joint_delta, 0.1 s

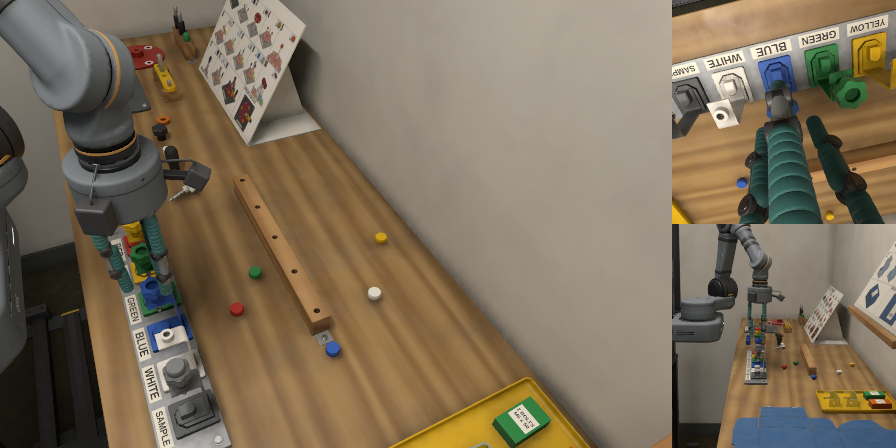R joints -53 97 2 137 -13 48 94, 313 -32 149, -1 0 -100, -49 87 0, 45. Torso joints 783. Base. Camera 318 -529 672, 36 63 -69, 89 -46 4

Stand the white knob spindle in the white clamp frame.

R480413519452445580420505 B500500500
